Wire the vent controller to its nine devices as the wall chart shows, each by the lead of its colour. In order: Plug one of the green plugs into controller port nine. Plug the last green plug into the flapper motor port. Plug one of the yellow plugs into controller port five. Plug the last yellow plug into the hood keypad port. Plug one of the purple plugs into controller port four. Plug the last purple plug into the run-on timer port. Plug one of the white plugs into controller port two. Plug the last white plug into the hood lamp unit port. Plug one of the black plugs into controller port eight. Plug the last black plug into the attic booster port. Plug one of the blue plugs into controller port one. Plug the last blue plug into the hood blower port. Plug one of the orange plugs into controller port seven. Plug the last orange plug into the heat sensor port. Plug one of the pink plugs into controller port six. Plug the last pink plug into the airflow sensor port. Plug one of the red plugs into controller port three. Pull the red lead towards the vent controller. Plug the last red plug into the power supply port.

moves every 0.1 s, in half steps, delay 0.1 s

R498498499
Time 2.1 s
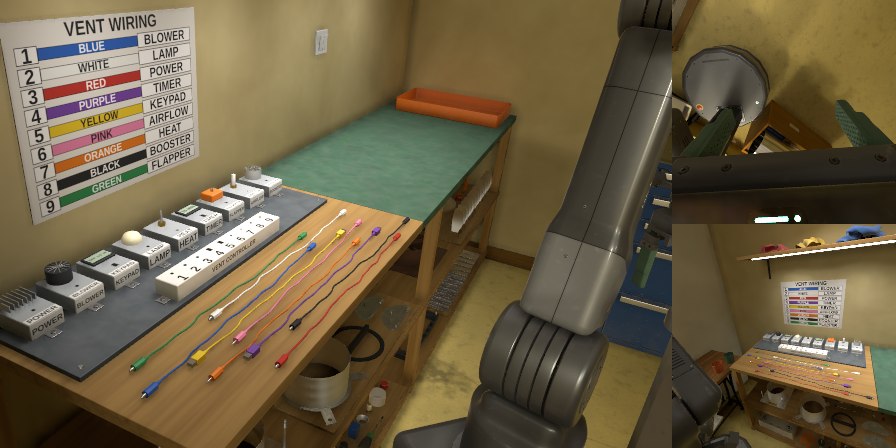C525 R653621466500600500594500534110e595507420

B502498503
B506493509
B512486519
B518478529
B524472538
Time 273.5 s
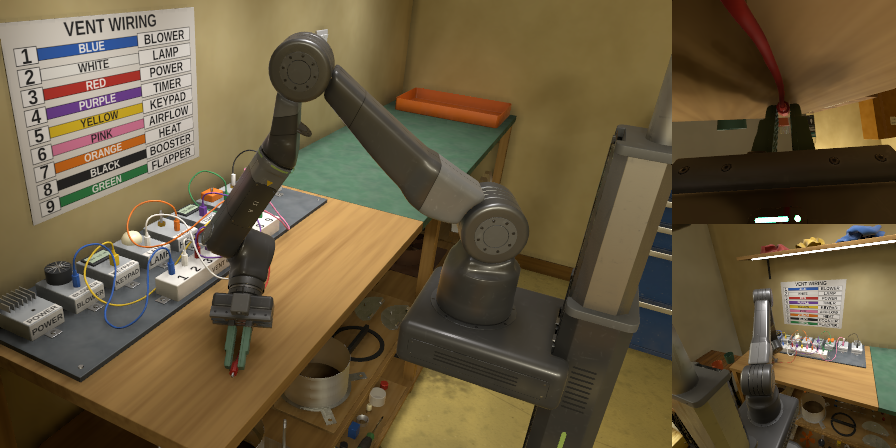C525 R468670453498557418600500497012e492545493

R495460502504498502500
R488444503508494506500
R476432505513490510500
R466432507519488512500
R460434511522484514500
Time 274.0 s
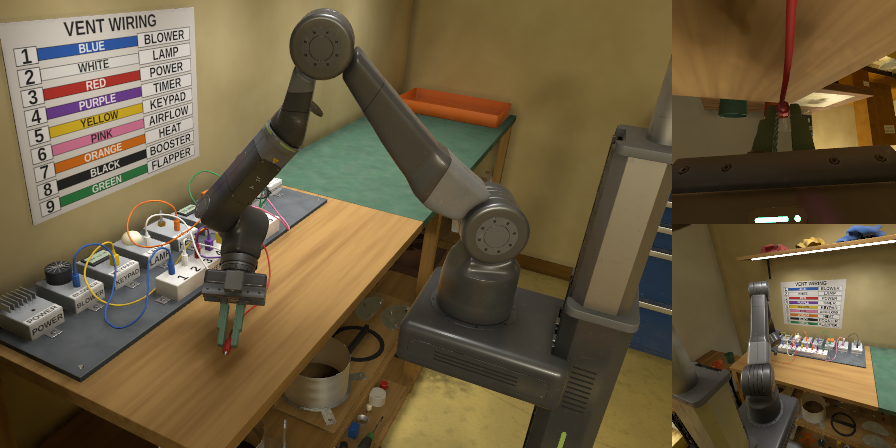C525 R463657454499565424600506504012e502532490

R458440510525482518500
R456444511527482518500
R454448510527482518500
R453452512527482518500
R451456513526482520500
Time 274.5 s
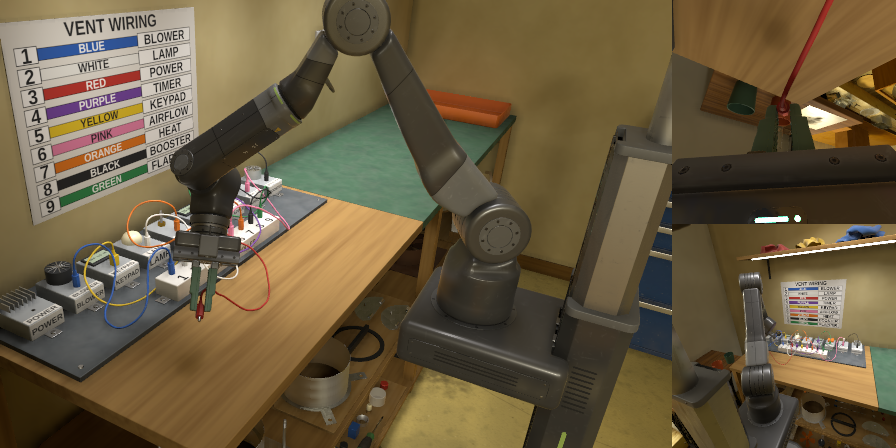C525 R450642457499581441596518523012e512523483

R449460513526482520500
R446466514527482518500
R443472515529482519500
R439476515529482519500
R437482514527480518500
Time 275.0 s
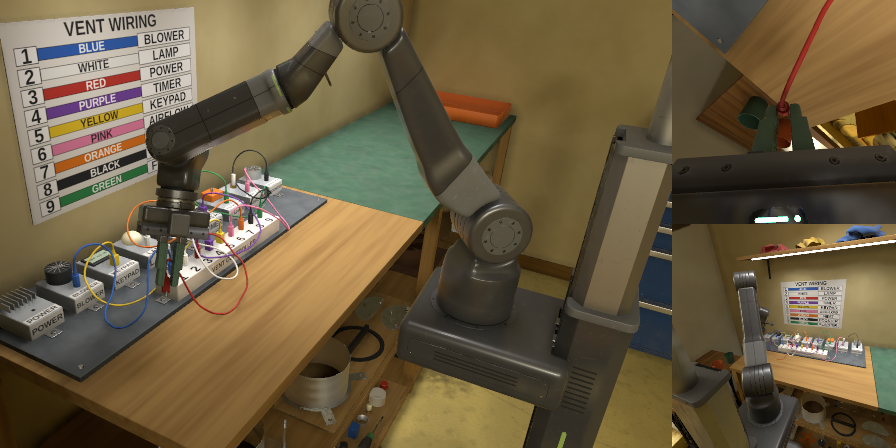C525 R435634461493593463586525545012e514523478

R435488515527480518500
R432490516528482521500
R430490515528482521500
R427490516526482520500
R429490517526482520500
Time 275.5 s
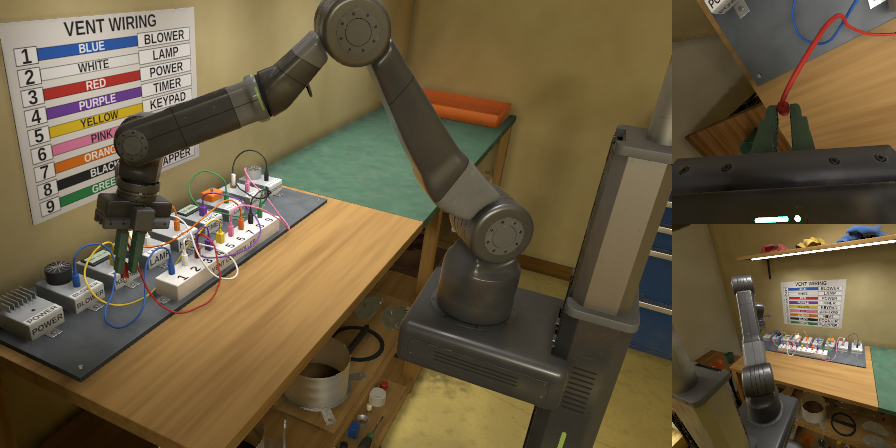C525 R416631465481597485572524565012e508528474

R429490517528482521500
R430490515528480521500
R428492514527480518500
R428496514527482518500
R433504514526484520500
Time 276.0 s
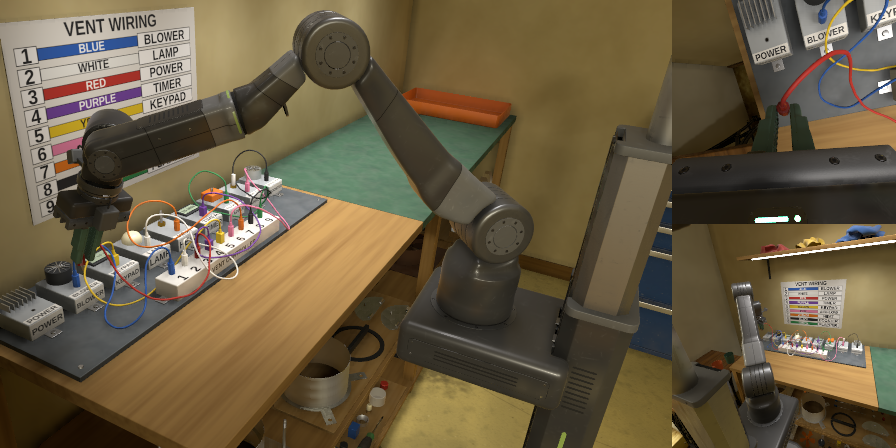C525 R396630469467594504555516582012e500536470

R435514513524484519500
R437524514523484517500
R437536514521484516500
R442544512520486515500
R450552511518488514500
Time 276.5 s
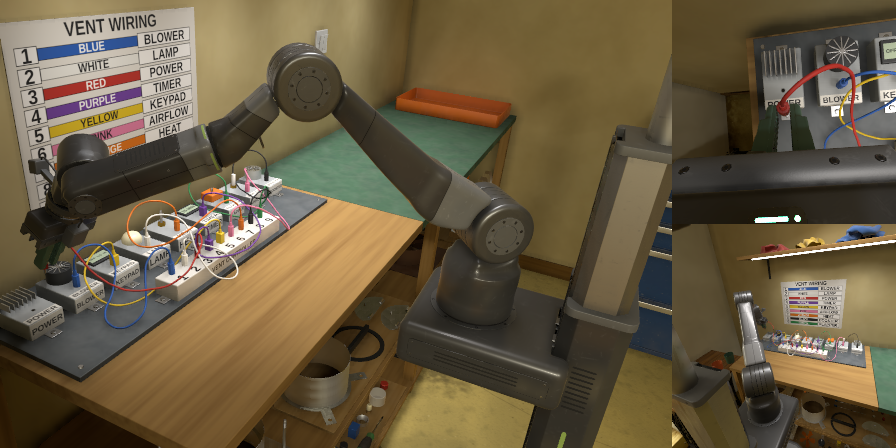C525 R379638473452586517541505591012e491549467

R462556507515490511500
R475556507509494508500
R487550505504496506500
R497546503501498503500
R504534502
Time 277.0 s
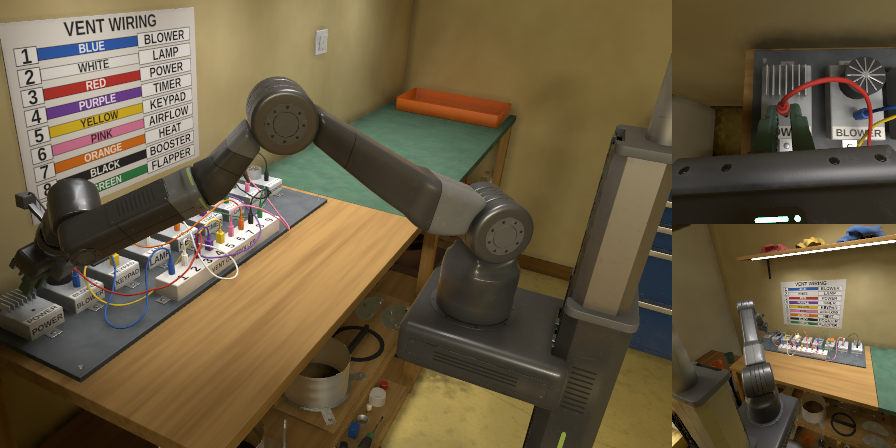C525 R372652474446581521536500593012e485560466

R504520502
R504508502
hold
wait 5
R503496499
hold
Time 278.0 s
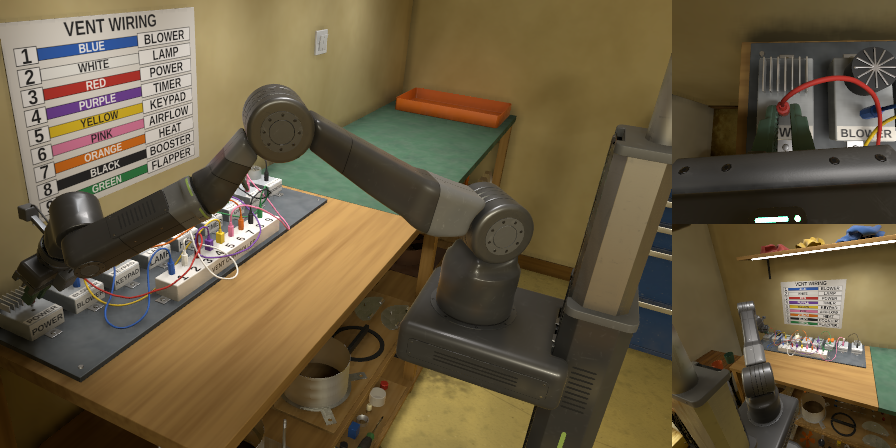C525 R372655474446581521536500593012e484562466

hold
hold
R503504503
R505508504
R503510503
R502508501
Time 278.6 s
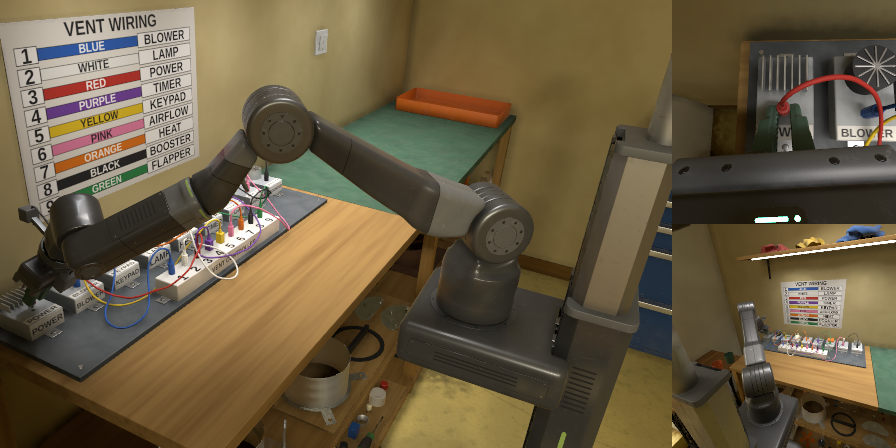C525 R372656474446581521536500593012e484563466

R502510501
R504512502
R504516502
R504520502501500498500
R504524502
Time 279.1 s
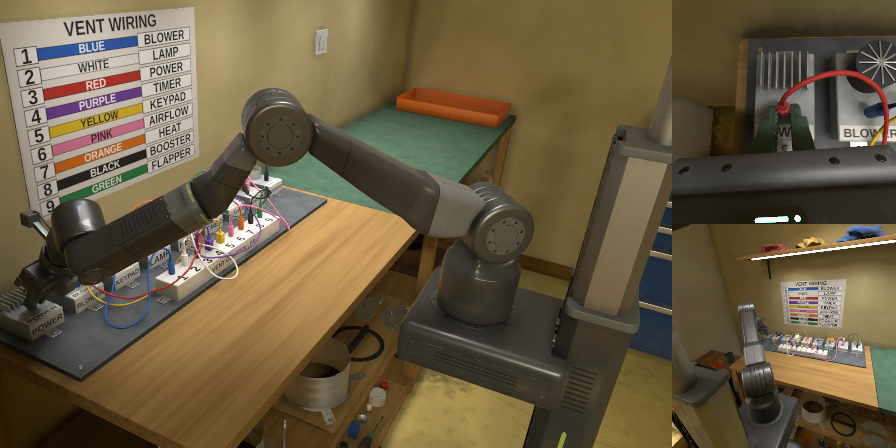C525 R372658474445581521536500593012e483564466

R504526500
R504524502
hold
R504510502
R504504502
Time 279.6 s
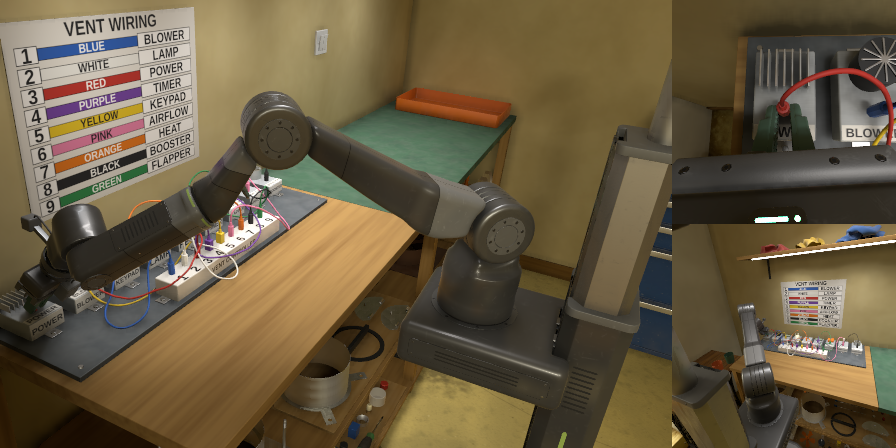C525 R372660474445581522536499593012e483565465

R504500502
R504496502
hold
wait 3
R504494502
hold
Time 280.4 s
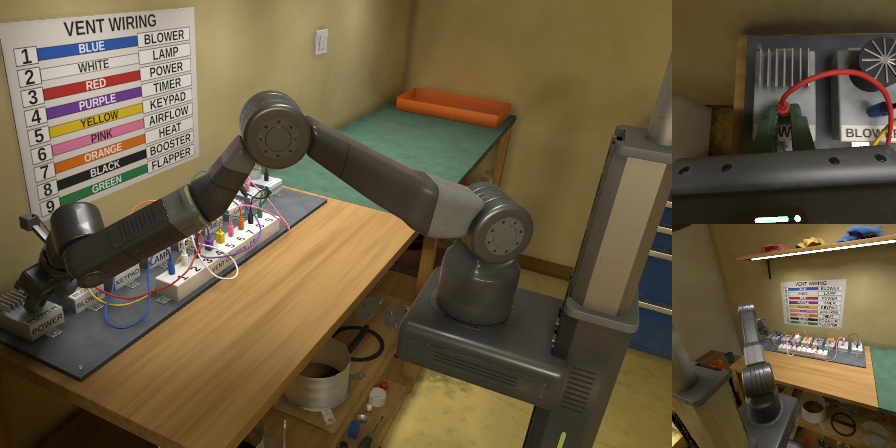C525 R372659474446582521536499593012e483564466

hold
R504496502
R504498502500500500511
hold
hold
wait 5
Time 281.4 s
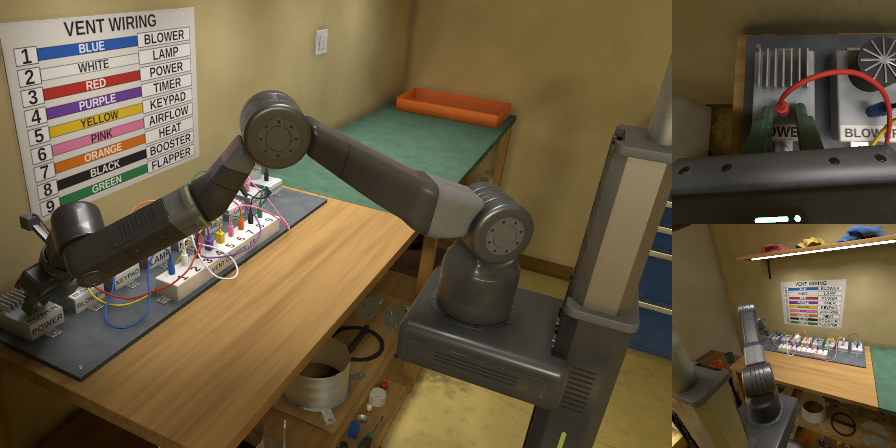C525 R372660474446582521536499593023e483564466

hold
R502500501
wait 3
R507490499
R515480496
R523464493
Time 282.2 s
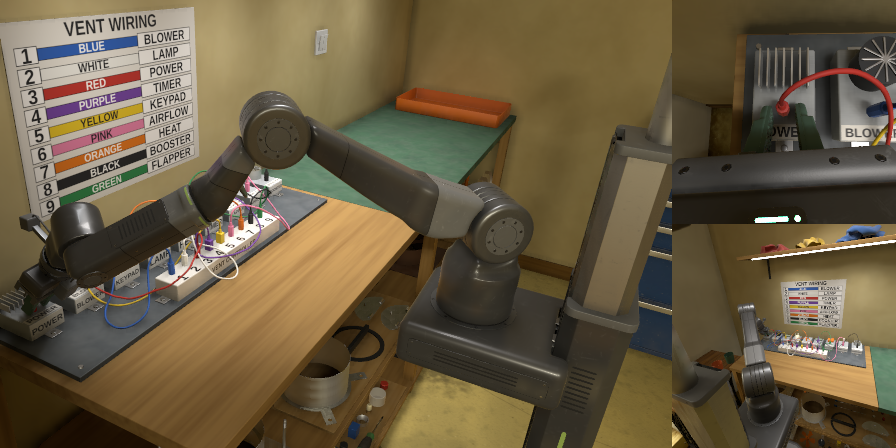C525 R373659474446582521536499593023e484563465

R533452490
R541438487500502500500
R547426483
R548418484497504497500
R548416484496508494500
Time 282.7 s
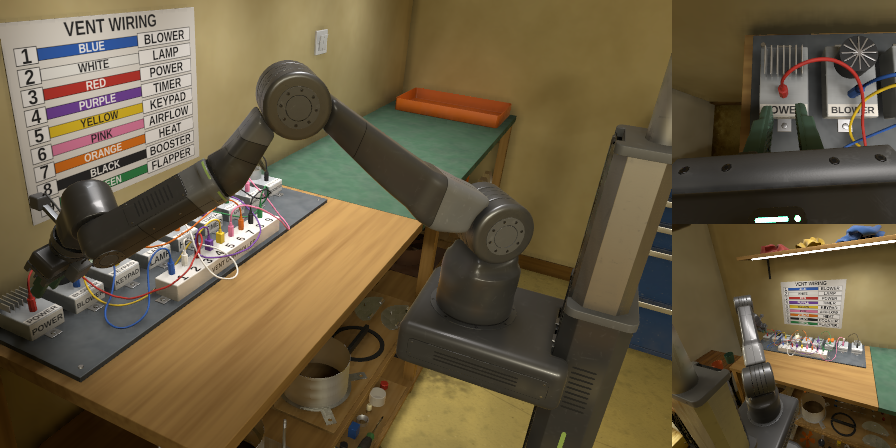C525 R382644470447582522537499593023e493547464

R554422482495512491500
R563432480493514490500
R578444477492516488500
R588456478492518488540
R598468475492520488540
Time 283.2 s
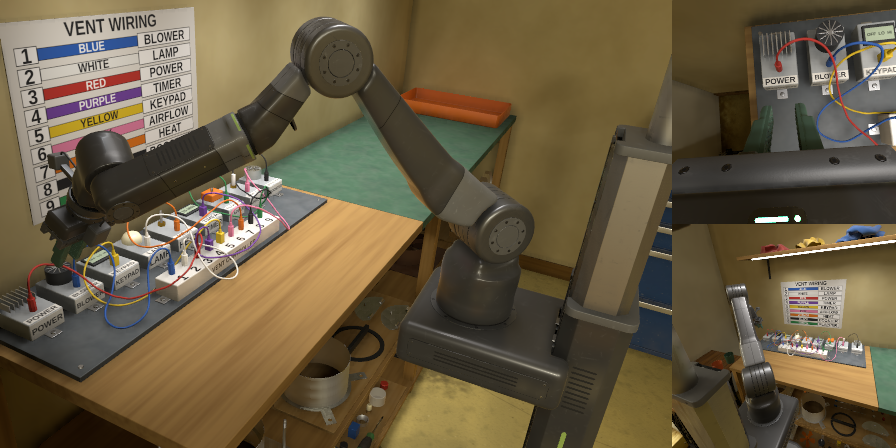C525 R401625464457587523549501587023e507531463

R603476473490520487540
R606478472491520485540
R606478472491522485540
R606478472491522485527
R605478474491520485500
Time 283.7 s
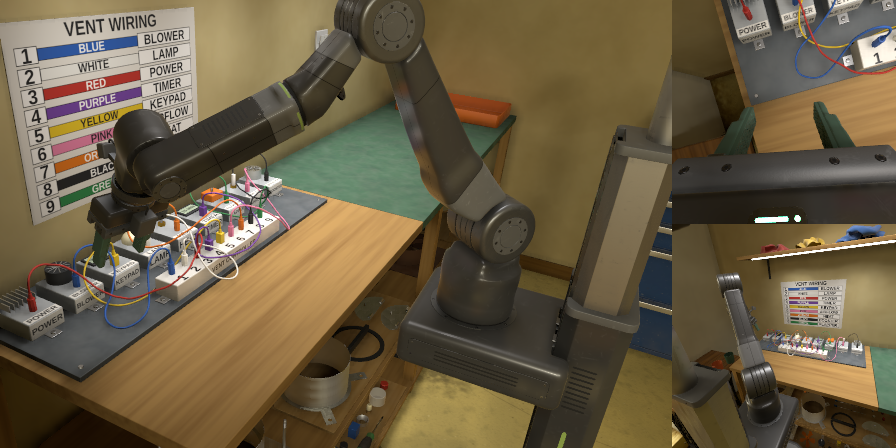C525 R428619456472593522565501576069e523519462

R595480476490518487500
R579484478492514488500
R557490485495510491500
R534494491498506495500
R517496496499504497500
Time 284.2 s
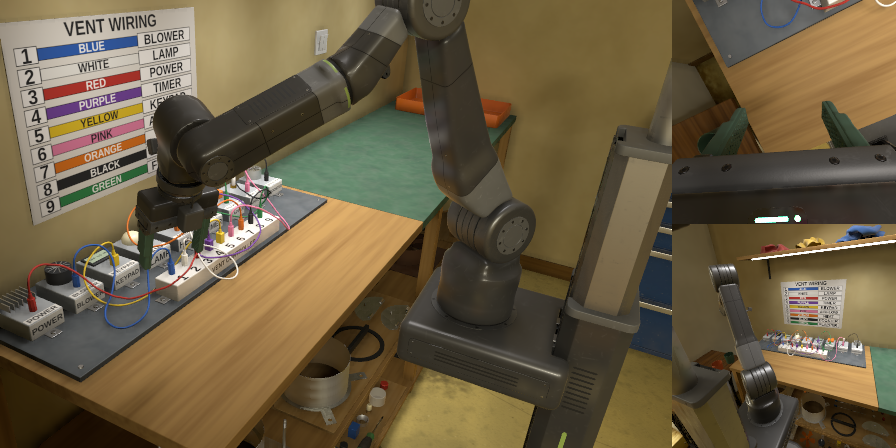C525 R446616451482596520573500569080e533513463

hold
hold
hold
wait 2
R503498503
hold
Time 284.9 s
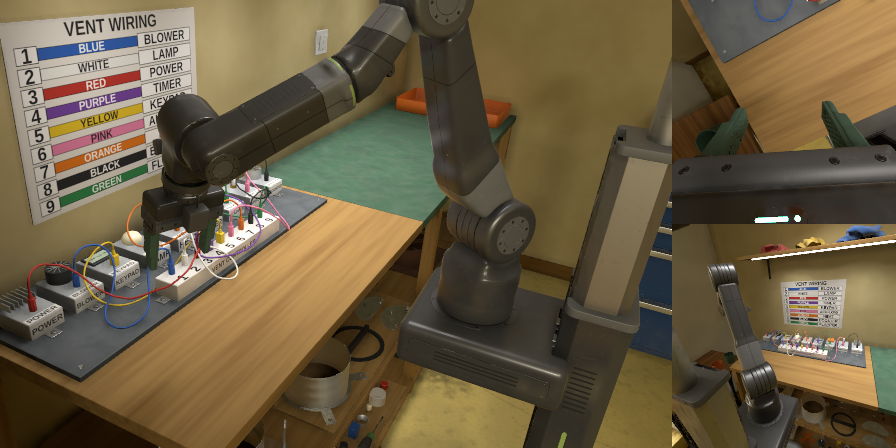C525 R447616451483597520574499568080e534513463

hold
hold
hold
hold
hold
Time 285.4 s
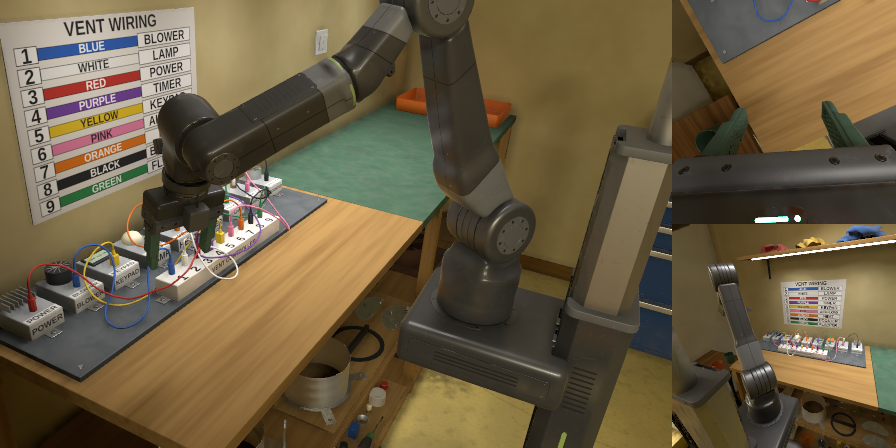C525 R447615451483597520574499568080e534513463

hold
hold
hold
hold
hold
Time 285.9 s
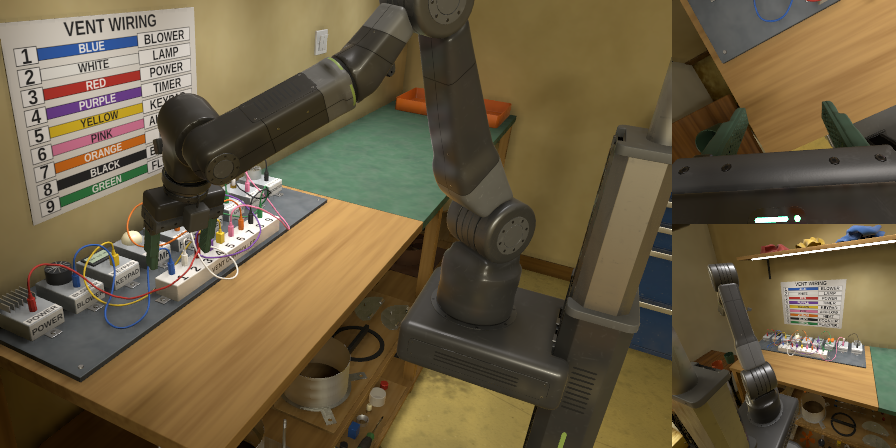C525 R447615451483597520574499568080e534513463

done
